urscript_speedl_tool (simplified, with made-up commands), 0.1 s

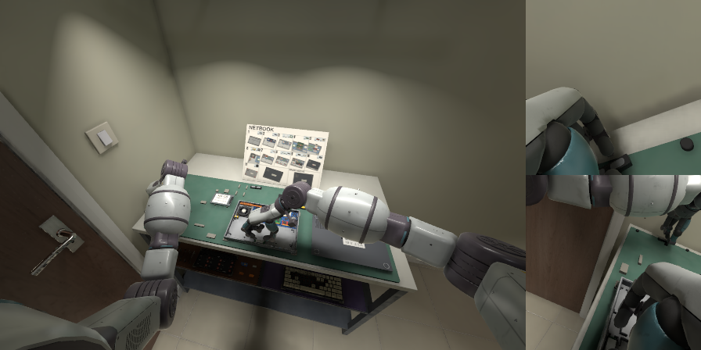R -14 677 402, -6 98 -19, -97 -1 24, 16, tips 24 33 133, 26 84 136, 9 54 93. L -472 705 621, -2 100 8, 100 2 0, 8, tips 24 -38 134, 26 -78 135, 9 -55 93. Base. Head 13 41. Camera 721, 0 65 76, 100 0 0

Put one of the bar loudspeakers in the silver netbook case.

right: speedl(in_tool([0.000, 0.000, 0.000, 0.00, 0.00, 0.00]), a=5)
right: rq_move(221)
right: set_thumb([0.000, 0.000, 0.000])
right: set_index([0.000, 0.000, 0.000])
right: set_middle([0.000, 0.000, 0.000])
left: speedl(in_tool([0.000, -0.001, 0.015, 0.00, 0.00, 0.00]), a=5)
left: rq_move(236)
left: set_thumb([0.000, 0.000, 0.000])
left: set_index([0.000, 0.000, 0.000])
left: set_middle([0.000, 0.000, 0.000])
set_base([0.000, 0.000, 0.00])
set_head([0.00, 0.00])
